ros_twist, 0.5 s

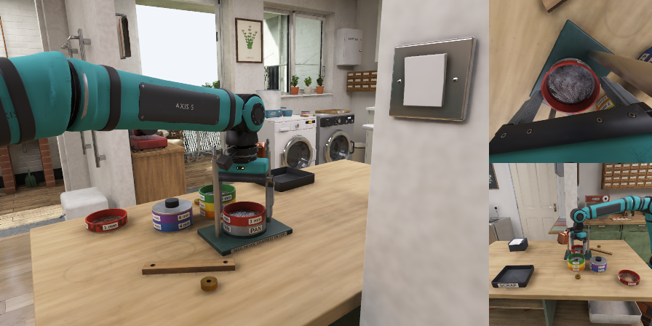R 883 -17 62, 0 0 -100, -40 92 0, 110. Base. Camera 324 -435 342, 78 58 -23, 59 -81 -2

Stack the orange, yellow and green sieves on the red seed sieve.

twist: {linear: {x: -0.022, y: 0.052, z: 0.141}, angular: {x: 0.00, y: 0.00, z: 0.00}}
gripper: {position: 0.110}
cmd_vel: {linear: {x: 0.000, y: 0.000}, angular: {z: 0.000}}
